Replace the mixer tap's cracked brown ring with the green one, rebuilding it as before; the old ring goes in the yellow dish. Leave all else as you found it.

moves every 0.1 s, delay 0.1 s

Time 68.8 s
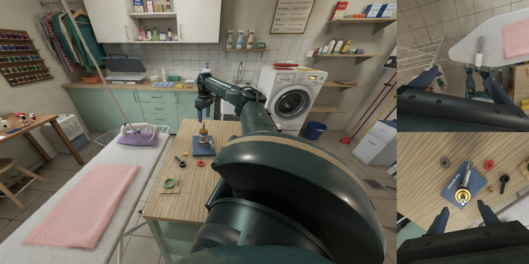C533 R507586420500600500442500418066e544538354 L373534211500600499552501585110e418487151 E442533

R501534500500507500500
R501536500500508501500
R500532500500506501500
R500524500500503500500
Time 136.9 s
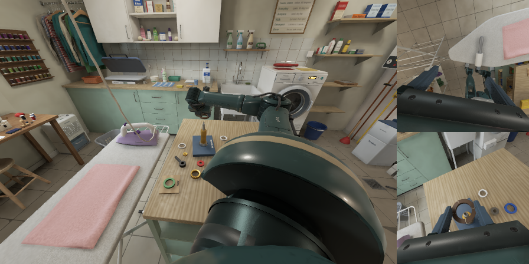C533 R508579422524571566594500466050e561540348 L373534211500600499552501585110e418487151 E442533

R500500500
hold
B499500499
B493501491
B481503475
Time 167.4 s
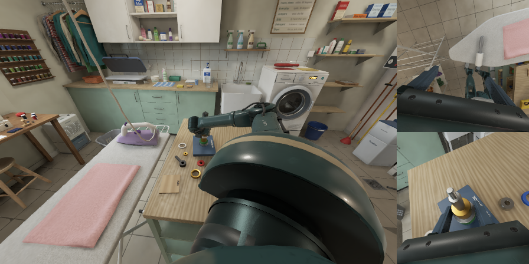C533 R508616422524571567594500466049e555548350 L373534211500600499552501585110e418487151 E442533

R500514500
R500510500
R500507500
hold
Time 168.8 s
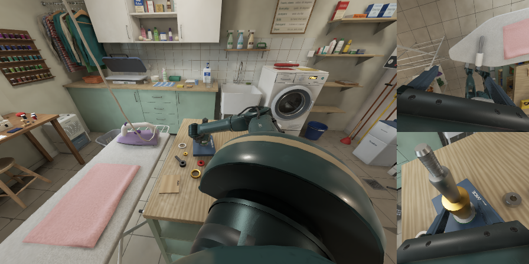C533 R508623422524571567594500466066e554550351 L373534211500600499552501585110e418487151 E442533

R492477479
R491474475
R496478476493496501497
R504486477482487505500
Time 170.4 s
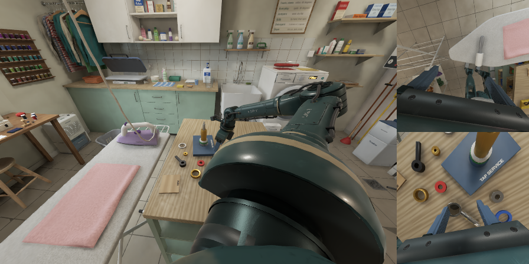C533 R528614388470595509538503592063e586527328 L373534211500600499552501585110e418487151 E442533

R516505488506477525500
R516505486504478527500
R514505487503481524500
R512504489502487518500
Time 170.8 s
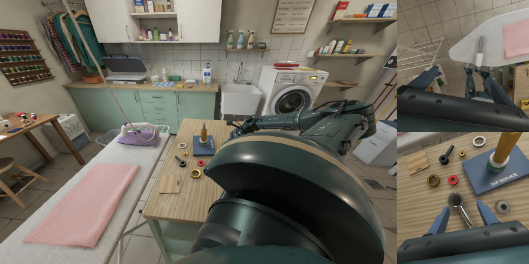C533 R535616383436577501505504600063e593540320 L373534211500600499552501585110e418487151 E442533

R508502492501493511500
R503501496
hold
R500500500
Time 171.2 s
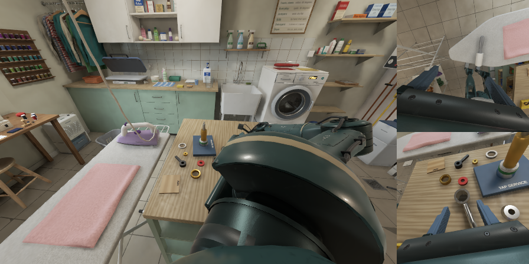C533 R538617380426567495496502600063e594544318 L373534211500600499552501585110e418487151 E442533

hold
R495505500500499500500
R487512499
R478520499
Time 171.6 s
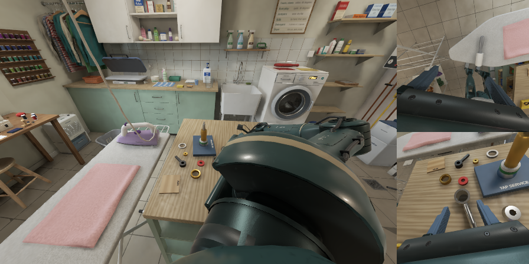C533 R535619380426567495495502600063e593545320 L373534211500600499552501585110e418487151 E442533

R473524499
R475523499
R480519499
R486514499
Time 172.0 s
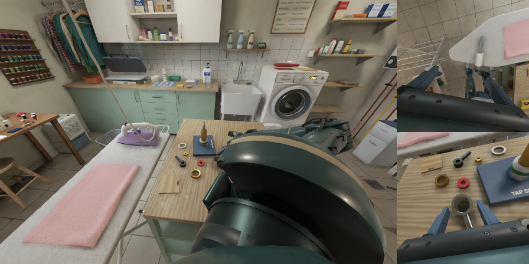C533 R525629379426567495495502600063e589549325 L373534211500600499552501585110e418487151 E442533

R490509500
R494505500
hold
hold
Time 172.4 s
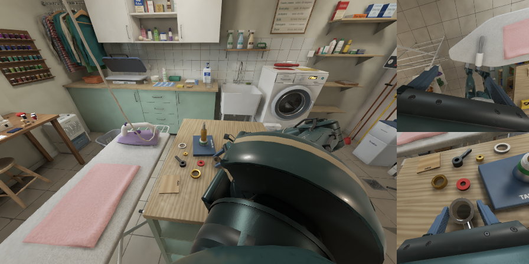C533 R522631379426567495495502600063e587549327 L373534211500600499552501585110e418487151 E442533

R501500500500500500475
hold
R500500500
hold
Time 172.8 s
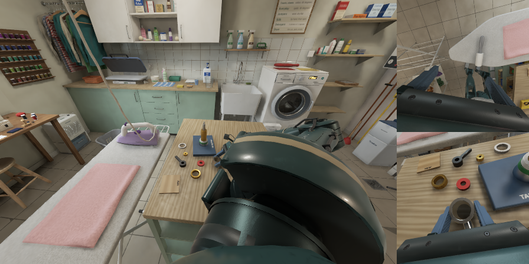C533 R522631379426567495495502600048e587549327 L373534211500600499552501585110e418487151 E442533

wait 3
R500499500
R500492500
R499482502500502498500e506492494
R496470508500508491500e507477495
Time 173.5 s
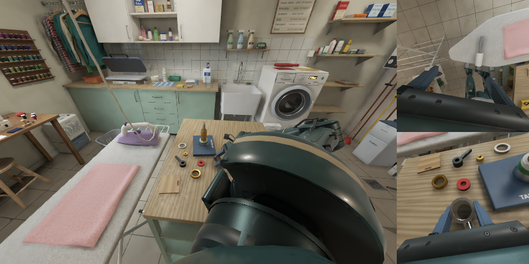C533 R522629379426568495495503600048e588548325 L373534211500600499552501585110e418487151 E442533

R493461516499514484500e503463500 Le500501501
R490459521498519481500e495457506
R487460526498523482500e490464510
R487461529497526485500
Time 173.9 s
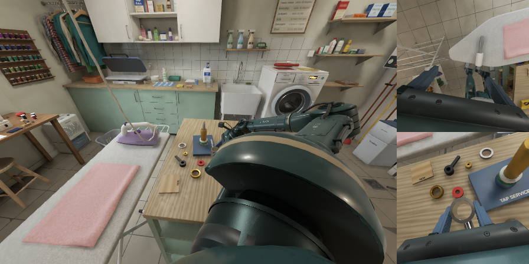C533 R519614386445583508518503598048e587532327 L373533211500600499552501585110e418487151 E442533

R488460532496530488500
R488459533497532492500
R489458534499533497500
R490458534503533502500e491503510
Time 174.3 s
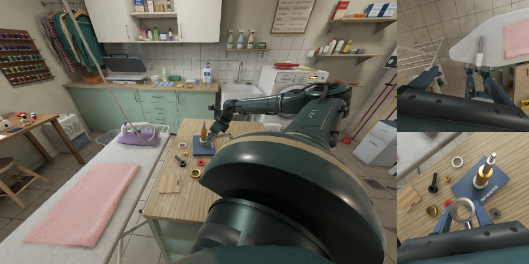C533 R514597399466591523558501582048e581526333 L373533211500600499552501585110e418487151 E442533

R491458534506533505500
R490461534509530506500
R490467532511526506500
R491479528511520505500
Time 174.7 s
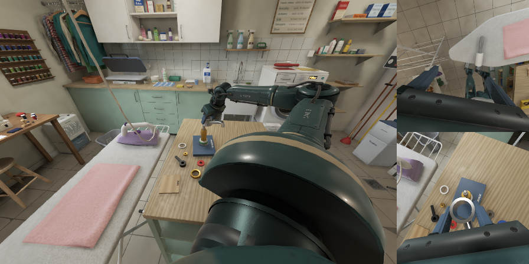C533 R510581414476586545588500548048e577529337 L373534211500600499552501585110e418487151 E442533

R494494522508513503500
R496506513505508502500
R498511506504505501500
R500508501
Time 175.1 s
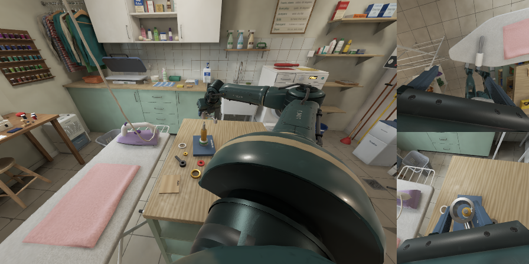C533 R507580422481579558595500531048e574531340 L373534211500600499552501585110e418487151 E442533

hold
hold
R500500499
hold
R500507500
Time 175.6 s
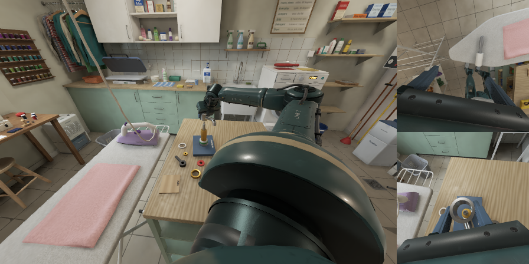C533 R507582422482578559595499530048e574531340 L373534211500600499552501585110e418487151 E442533

R500517500
R500527500
R500531499
R501528499
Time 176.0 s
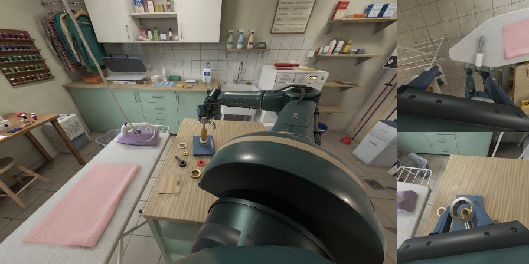C533 R507590422482578559595499530048e573532341 L373534211500600499552501585110e418487151 E442533

R501522499
R500515500
R500510499
R500506499
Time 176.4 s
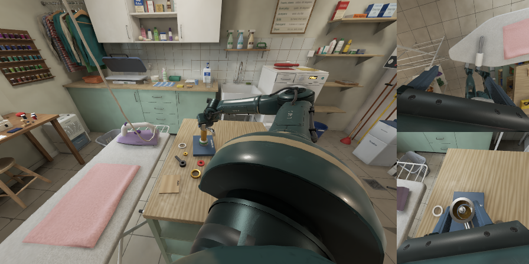C533 R507599422482578559595499530048e571533342 L373534211500600499552501585110e418487151 E442533

R500504499
R500503500
R500501500
hold
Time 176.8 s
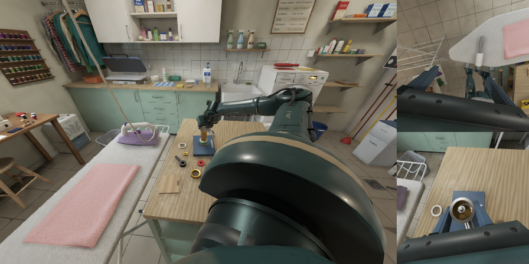C533 R507601422481578559595499530048e571533342 L373534211500600499552501585110e418487151 E442533

hold
hold
hold
R500498499
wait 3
R500507499
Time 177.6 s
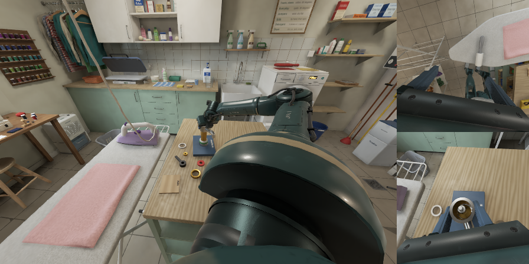C533 R507601422482578559595499530048e571533342 L373534211500600499552501585110e418487151 E442533

R500514499
R500521500
R501524500
R501524500
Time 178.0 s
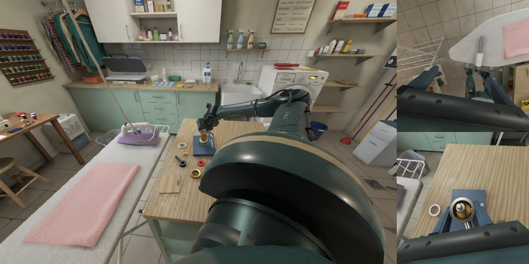C533 R507606422482578559595499530048e570534343 L373534211500600499552501585110e418487151 E442533

R500522499
R500517499
R500512499
R501507500
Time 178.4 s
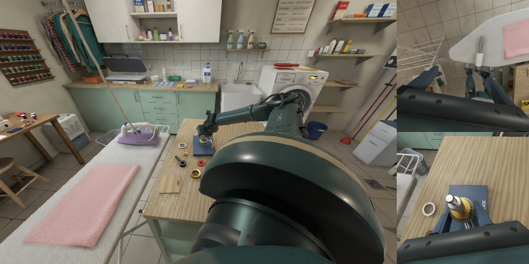C533 R507616422482578559595499530048e567538345 L373534211500600499552501585110e418487151 E442533

R501505500
hold
hold
R500499499
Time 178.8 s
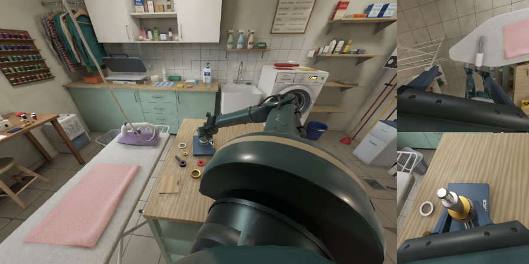C533 R507618422481578559595500530048e566538345 L373534211500600499552501585110e418487151 E442533

hold
R500500499500500500516
hold
hold
hold
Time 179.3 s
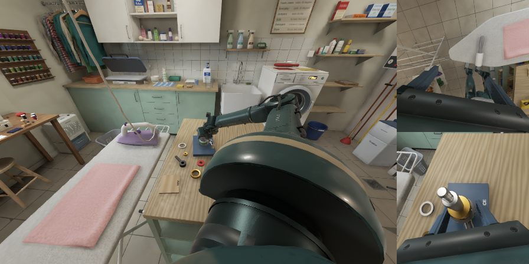C533 R507618422481578559595500530064e566538345 L373534211500600499552501585110e418487151 E442533

R500499499
R503489492
R505478484
R506470477
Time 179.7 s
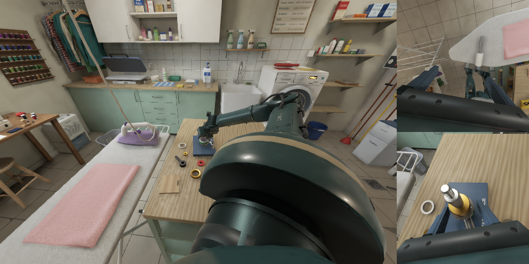C533 R508615419482578559595499530064e568537344 L373534211500600499552501585110e418487151 E442533

R504468476500500500503
R495472480501498500500e514489488
R484478486501496501500
R468484492502494501500
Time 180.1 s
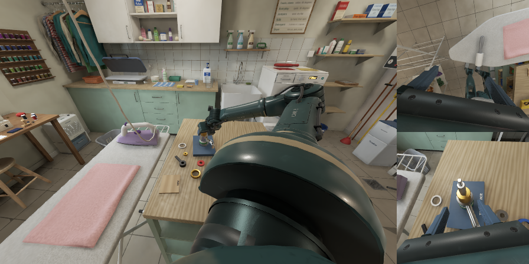C533 R507602410479577560594500533067e575529339 L373534211500600499552501585110e418487151 E442533

R455489496503493501500
R451499498503492501500
R455508501503491502500
R464522501503491502500
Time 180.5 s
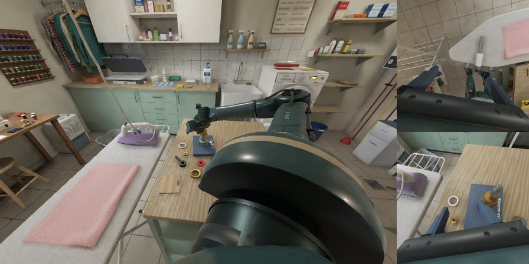C533 R488601409471574560590500544067e568536344 L373534211500600499552501585110e418487151 E442533

R474534501503492502500
R484539500503493502500
R491536500502495501500
R497528499501497501500
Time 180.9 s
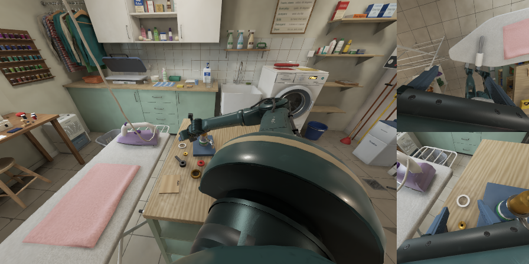C533 R480616409463571560585500552067e561543348 L373534211500600499552501585110e418487151 E442533

R499518499501498501500
R501509500
R500503500
hold
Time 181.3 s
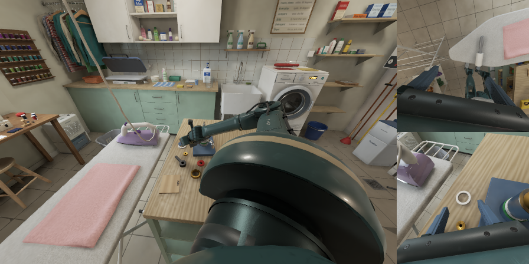C533 R479621409462571560584500554067e560545348 L373534211500600499552501585110e418487151 E442533

hold
R496507507
R491515514
R488522519
R487524520
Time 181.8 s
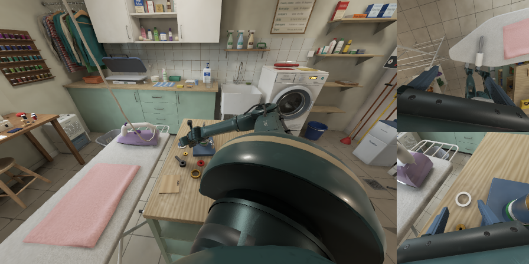C533 R477625413462571560584500554067e555550350 L373534211500600499552501585110e418487151 E442533

R489522518
R492516514
R495510510
R496507506
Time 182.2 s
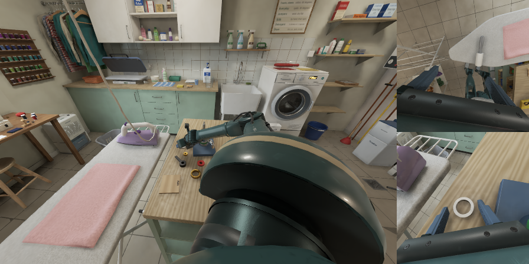C533 R472633419462571559584500554067e548557351 L373534211500600499552501585110e418487151 E442533

R498504503
hold
hold
R500500500500500500476
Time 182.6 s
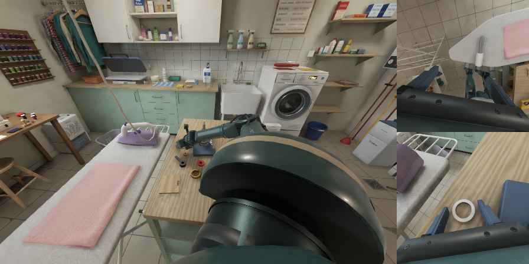C533 R472635421462571560584500554067e546558351 L373534211500600499552501585110e418487151 E442533

hold
hold
hold
hold
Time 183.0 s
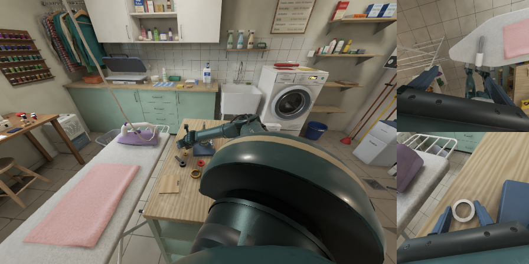C533 R472635421462571560584500554049e546558351 L373534211500600499552501585110e418487151 E442533

hold
R500500500500500500492
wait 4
R500490500
R500479500
R501463500500502500500
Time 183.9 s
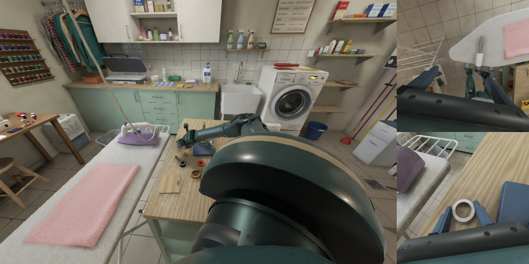C533 R472631421462571560584500554049e548556351 L373534211500600499552501585110e418487151 E442533

R503452500500504500500
R506446500500506500500
R508446500500506500500
R513447500500506500500
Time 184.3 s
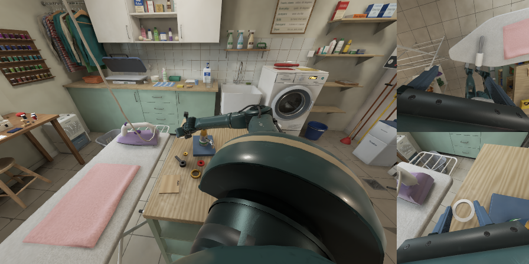C533 R474612421466571562588500548049e553549351 L373534211500600499552501585110e418487151 E442533

R519449501499507500500
R525454501499507500500
R530460501500507500500
R538469500500506500500
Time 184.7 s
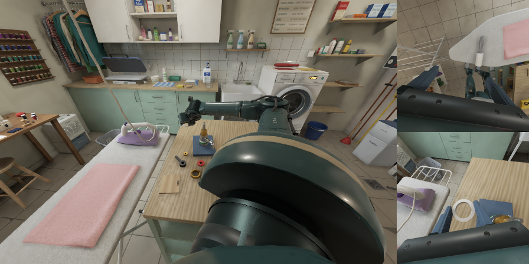C533 R482591421472571565592500540049e561541348 L373534211500600499552501585110e418487151 E442533

R544477501500506500500
R544488501500505500500e525485483
R539496500500504500500e521489484
R529501500e516492487
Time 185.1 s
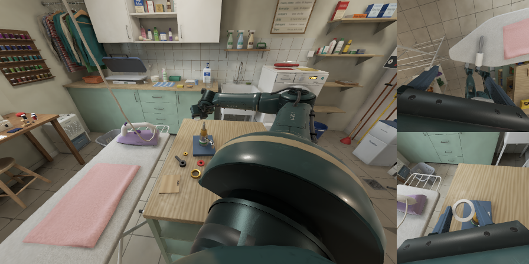C533 R502583421478571567595500531049e574533340 L373534211500600499552501585110e418487151 E442533

R520502501500501500500
R510502501
hold
R500500500
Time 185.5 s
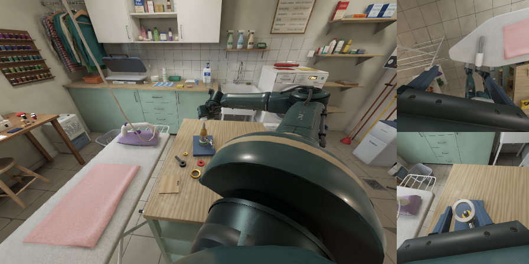C533 R507584422478571567595500530049e577531338 L373534211500600499552501585110e418487151 E442533

hold
R500501500
R500510500
R500520500
R500528500
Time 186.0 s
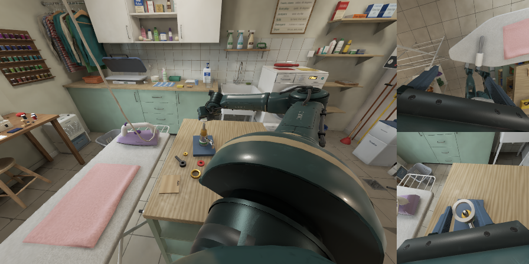C533 R507588422478571567595500531049e576531338 L373534211500600499552501585110e418487151 E442533

R500532500
R500528500
R500522499
R500514500
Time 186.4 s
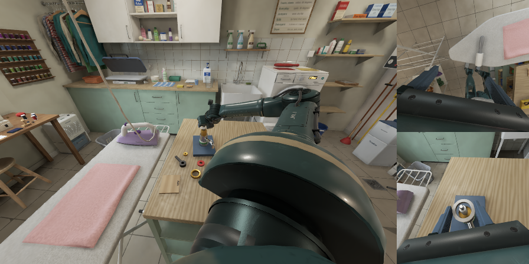C533 R507599422478571567595500530049e574533340 L373534211500600499552501585110e418487151 E442533

R500510500
R500507500
R500505500
R500503500
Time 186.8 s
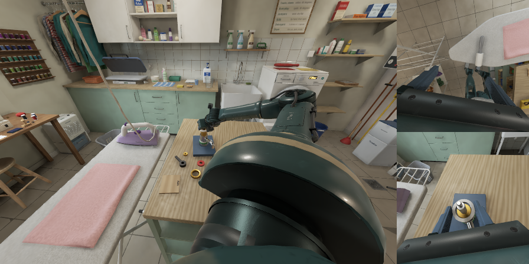C533 R507603422478571567595501530049e573534341 L373534211500600499552501585110e418487151 E442533

hold
hold
hold
R500507500
R500513500
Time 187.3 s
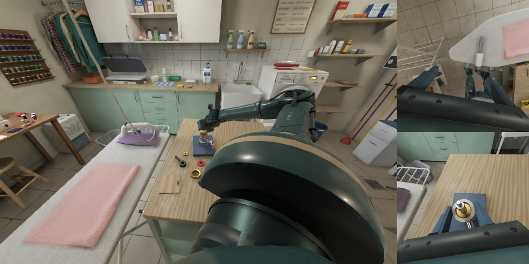C533 R507603422478571567595501530049e573534341 L373534211500600499552501585110e418487151 E442533

R500516500
R500513500
R500510500
R500507500
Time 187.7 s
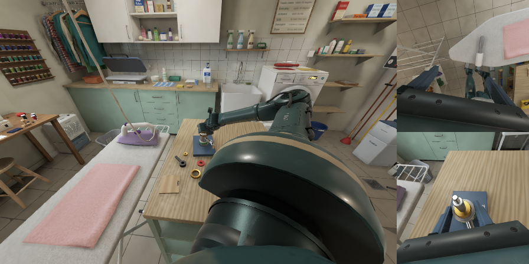C533 R507609422478571567595501530049e571535342 L373534211500600499552501585110e418487151 E442533

hold
hold
R500500499500500499500
hold
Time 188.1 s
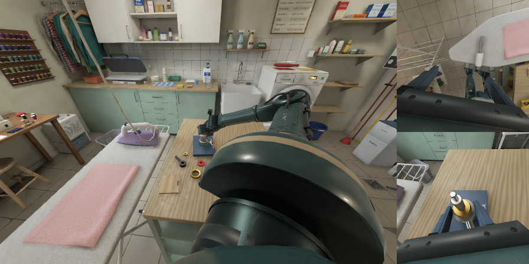C533 R507610422478571567595500530049e571536343 L373534211500600499552501585110e418487151 E442533

hold
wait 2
R500501500
hold
hold
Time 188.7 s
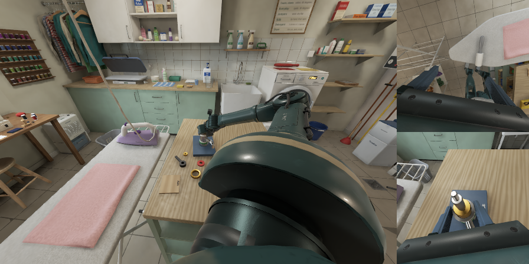C533 R507611421479571567595500530049e571536343 L373534211500600499552501585110e418487151 E442533

R500501500
hold
hold
R500501500500500500517
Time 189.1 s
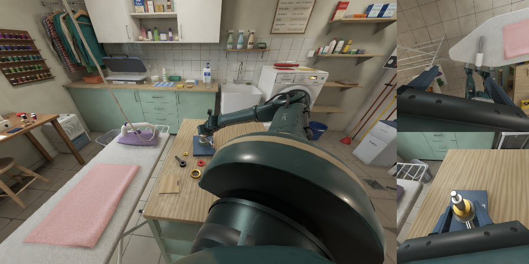C533 R507611422479571567595500530049e571536343 L373534211500600499552501585110e418487151 E442533

hold
hold
hold
hold
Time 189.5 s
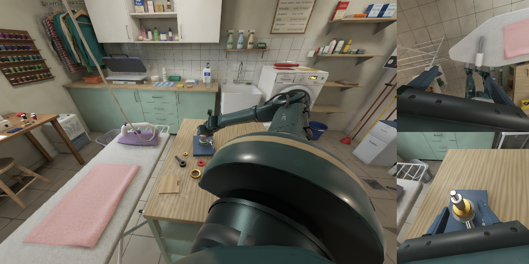C533 R507611421479571567595500530066e570536343 L373534211500600499552501585110e418487151 E442533

hold
R502494495
R505483485
R507475477
R508473474
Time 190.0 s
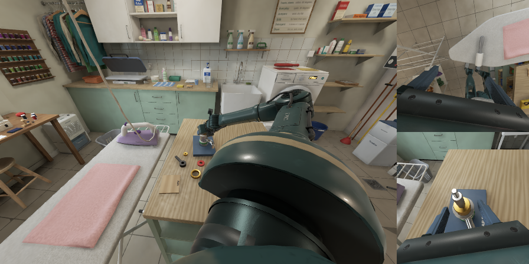C533 R509606417479571567595500530066e575532339 L373534211500600499552501585110e418487151 E442533

R514482478494501498504
R523494485484502495500
R532506489476502493500
R540515492470503492500e498501502
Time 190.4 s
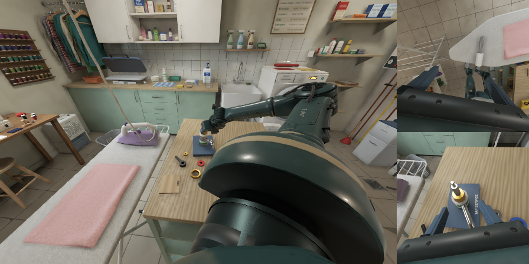C533 R516601409484581557596499529070e579526335 L373534211500600499552501585110e418487151 E442533

R546520493468504493500
R547524493473504495500
R549526494481504496500
R550526495486504497500
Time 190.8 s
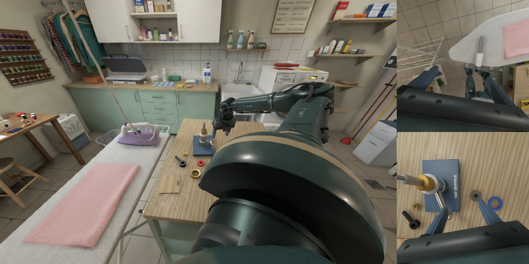C533 R536609406495598520597500523070e577528337 L373534211500600499552501585110e418487151 E442533

R548526496489504498500
R543524498491504498500
R535519499492503498500
R525514499494502498500
